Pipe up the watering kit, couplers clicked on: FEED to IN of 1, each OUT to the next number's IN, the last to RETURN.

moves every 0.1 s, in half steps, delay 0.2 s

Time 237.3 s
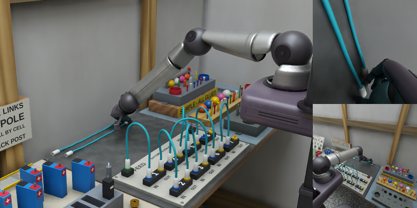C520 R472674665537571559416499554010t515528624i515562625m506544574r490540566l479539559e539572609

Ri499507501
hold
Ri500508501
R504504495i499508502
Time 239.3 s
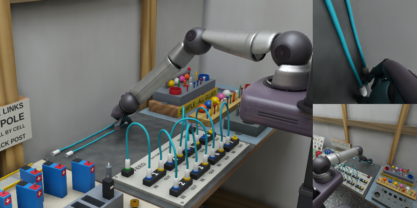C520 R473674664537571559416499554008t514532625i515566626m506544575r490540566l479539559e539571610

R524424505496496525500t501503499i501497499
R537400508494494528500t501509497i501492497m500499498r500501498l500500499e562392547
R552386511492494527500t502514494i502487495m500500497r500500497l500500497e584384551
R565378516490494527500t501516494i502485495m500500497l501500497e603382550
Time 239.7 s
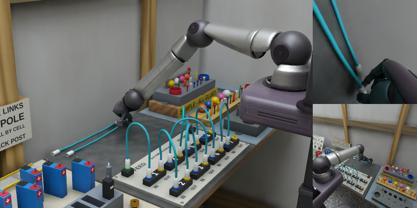C520 R474668664530575559415492553003t515535626i516562626m506544575r490540566l479539559e543563614

R576378519489492524500m500500497r500500497e616384542
R586382519486492525500m500500497r500500497l501501498e626388532
R590386520488490523500m500500497l500500498e633398522
R594390521486490522500m500500497r500500497l500500498e640408513
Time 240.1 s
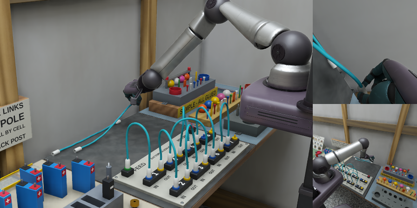C520 R483648667514582556415481550001t514536624i516562625m506544571r491540563l479539556e559543622

R597394520484488521500m500500497l500500498e647414500
R602398521481488518500t502515495m500500497r500500497l500501498e653422490
R606402519480488517500
R612408517478488516500m500500497r499501498l500501498
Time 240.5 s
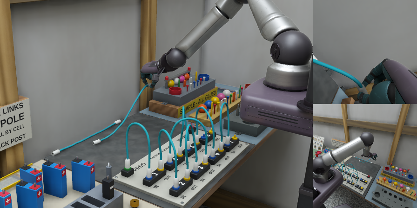C520 R499630670500587549416473546001t514536624i515562625m506544567r491540560l479540554e583526625

R618418513476488515500
R625442504476488512500
R632470491476488512500m500501499r500501499l500501499
R633502480474488511500
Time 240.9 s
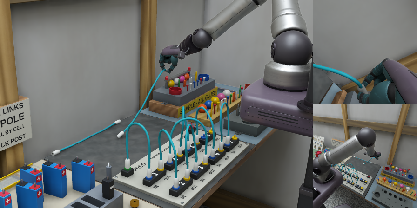C520 R517614673488592538415471544002t514536624i515562625m507544564r490541557l479541552e610515620

R630526470474490511500
R625544464474490508500r500502499
R618556459474490505500
R615564456472490504500
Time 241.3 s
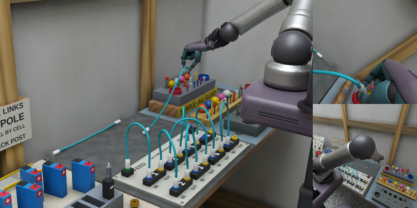C520 R539612670480595523414472542002t514536624i515562625m507545563r490541556l478542551e636518614

R612566454472490504500e578546466
R609570452472492504500
R607572448473492502500
R599574442472492501500
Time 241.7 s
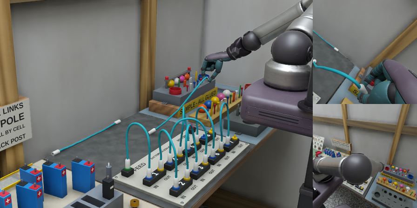C520 R559623662476597506412476542002t514536624i515562625m507545563r490543556l478542551e654527608

R595576436473492500500
R582576424471494498500
R568576413471494498500
R540572400471496498500
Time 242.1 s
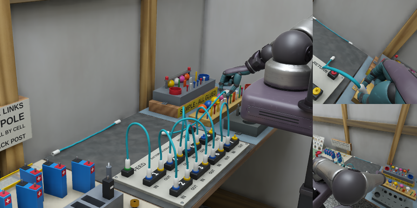C520 R577635652475596489411481541002t514536624i515562625m507545563r490543556l478542551e663534603

R514568391471496498500
R490558393471496498500
R478548406470496497500
R474536428471496496500
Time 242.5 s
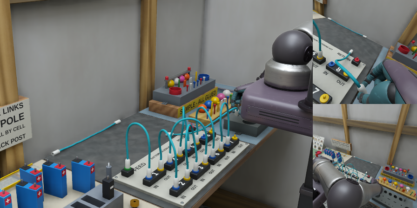C520 R586648636476593472410488541002t514536624i515562625m507545563r490543556l478542551e668540600

R477526450472496497500
R484516471480498497500
hold
R498502493496500499500
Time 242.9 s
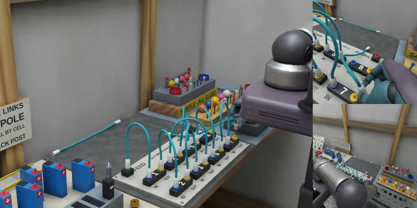C520 R583655621478587456409497540002t514536624i515562625m507545563r490543556l478542551e665543605

hold
hold
hold
hold
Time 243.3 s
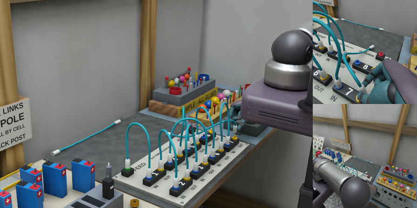C520 R582656619478585451408500540002t514536624i515562625m507545563r490543556l478542551e663544607

hold
R495500496
hold
hold
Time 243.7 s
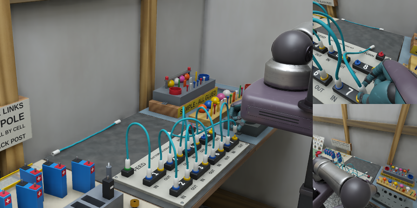C520 R582656619478585451408500540002t514536624i515562625m507545563r490543556l478542551e663544607

hold
hold
hold
hold
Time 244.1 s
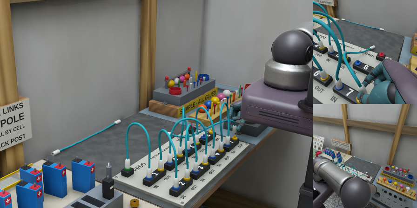C520 R581656619478585451408500540002t514536624i515562625m507545563r490543556l478542551e663544607

R502508494488500506500
R504516491478500509500
R503522492478500509500
R501520496489500504500
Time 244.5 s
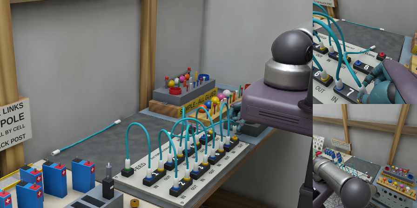C520 R581657618477583449408500540002t514536624i515562625m507545563r490543556l478542551e663544607

R500512497510500497500
R501504496524500491500
R501498496537500488500
R499500494540502487500
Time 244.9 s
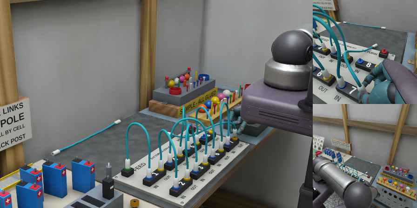C520 R582660618476580445408499540002t515536624i515562625m507545563r490543556l478542551e663550609

R500500497540502487500
R500500497540502487500
R501500498540502487500
R501502498540502487500
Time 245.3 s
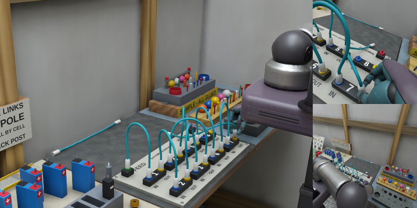C520 R582660618482593467409497540002t516536624i516562625m507545563r490543556l478542551e666545604

R501502498540502487500t498514495i502485495
R500502500538502486500
R500502500527500490500
hold
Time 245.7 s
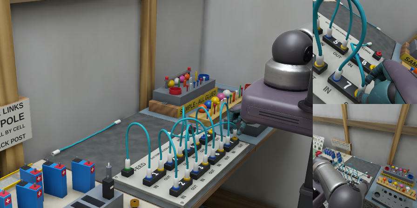C520 R582660618488598487409495540002t517536624i515562625m507545563r490543556l478542551e669545600

hold
hold
R502504504t498518494i503481493l500500501
R502506504t501529487i506470486m500499501r500500501
R503512502t502536481i508463480
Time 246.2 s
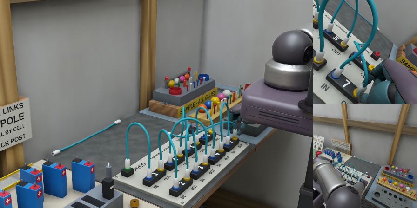C520 R582660618491600495408494539002t516536624i515562625m507545563r490543556l478542551e670545599

R502522501t502536481
R500528503m500501499r499500499
R502530504i508463479
R502528504l500500499
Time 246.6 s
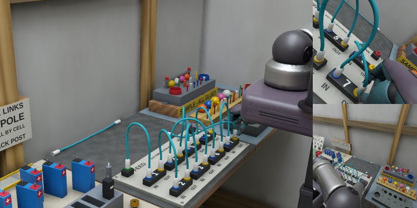C520 R582661617491600496408494539000t516538624i515561625m507544564r490543557l478542551e670546599

hold
Rt507535481i508464481
hold
hold
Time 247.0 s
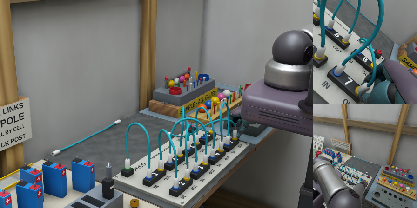C520 R582664618491600496408493539000t513538624i516561625m507545563r489543556l478542551e671549600

hold
hold
R502506501t506529486i506470486
R502502501t504522491i504477491
R500494500t504517494i503482494
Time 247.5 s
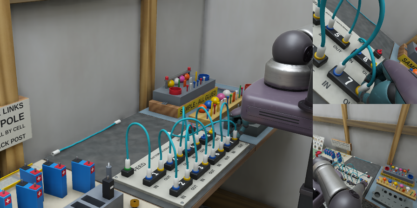C520 R582664618491600496408493539000t513538624i515561625m507545563r489543556l478542551e671549600

R500488497t503514495i502485495
R498488496t503511496i502487496
Rt502510497i502489497
Rt502509497i502490497
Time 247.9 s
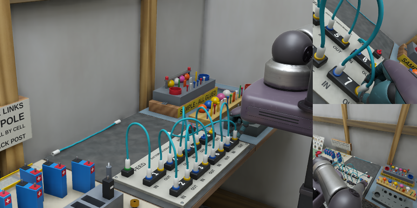C520 R582663618492600496408494539001t514538624i515562626m507545563r489543556l478542551e671548599

Rt502508497i501491497
Rt502507498
R500492497t502505498i501494498
R500486503502496494500t501502500i501498500
R502478511502490487500t500499500i500501500
R502466531503478480500t500497500i500503500
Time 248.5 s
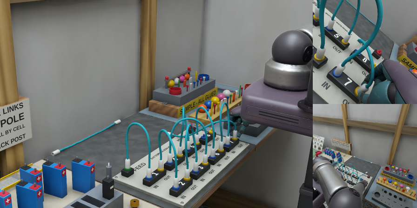C520 R582663618492600496408494540002t514536624i515562626m507545563r489543556l478542551e670548600

R499458554503470472500t500495500i500504500
R491458576504464471500t501493500i500504500m500498503r500498504l501498504
R478464586504462471500i499500500m500499506r500499504l501499503
R464476591506460475500r500498507l501498506
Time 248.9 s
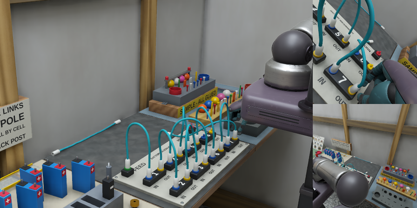C520 R583658622502600497405503530007t514533624i516566626m507545563r489543556l478542551e659534607

R452484587506456479500m500500503l500499503
R438492579506454482500t500499500m500498504r500500504l500500503e381484546
R428498566507454488500m500499504r500500502l501500502e392502541
R416502549508454493500m500499503r500500502l501500502
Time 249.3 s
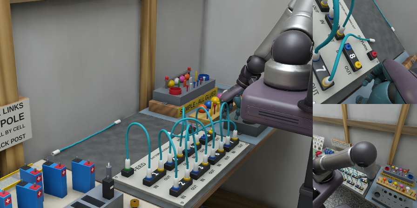C520 R579653638518598502402518507012t515529624i515566626m507544568r490540563l478539556e635521617

R408506533510452500500m499500502
R404506518511454508500m499501502r500500501l500500501
R405508506515456514500
R404508495517458520500
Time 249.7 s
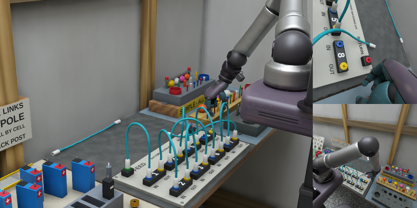C520 R565653648521597512405523480011t515528624i515566626m507542572r490540565l479539559e619522623

R405508486519462524500
R405508476521464528500
R408510469522468531500
R413514460523472532500
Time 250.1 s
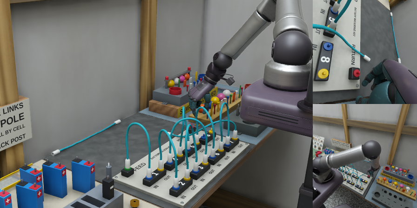C520 R547655649507597525411517458012t515528624i515566626m506543574r490540566l478539559e616530628

R418518453525474534500
R424526445526478535500
R432536444528480536500
R452544454525484534500
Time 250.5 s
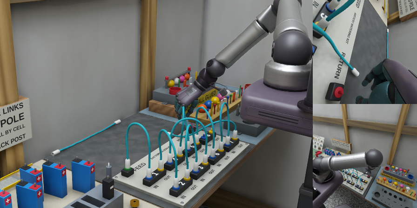C520 R531657644484592537417508444012t515528624i515566626m506543574r490540566l478539559e619542631

R474546468523486530500
R489532484514492521500
R498518493507496510500
R500504497
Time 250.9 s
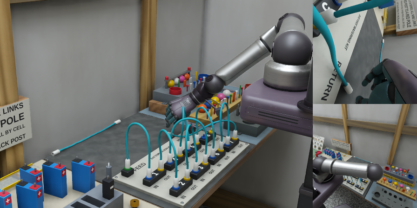C520 R520664636462580547423501436012t515528624i515566626m506543574r490540566l478539559e627563632

hold
hold
hold
hold
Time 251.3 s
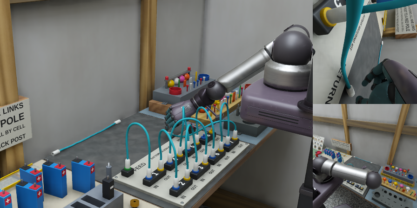C520 R520666636458577548424500435012t515528624i515566626m506543574r490540566l478539559e631570631

R502498497
hold
R502498497
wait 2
R503518500502500501500
R504538501
R504546501502500501500
R503536500
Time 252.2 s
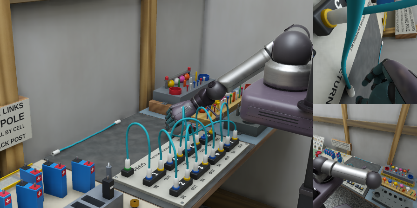C520 R520666636458577549424500435012t515528624i515566626m506543574r490540566l478539559e631571630

R501520498502500501500
hold
hold
hold
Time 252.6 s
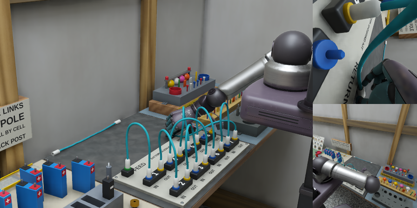C520 R521673636458576549424500435012t515528624i515566626m506543574r490540566l478539559e632579629

Rt500505500i501492499
hold
Ri501493500
Rt501500500i500499500
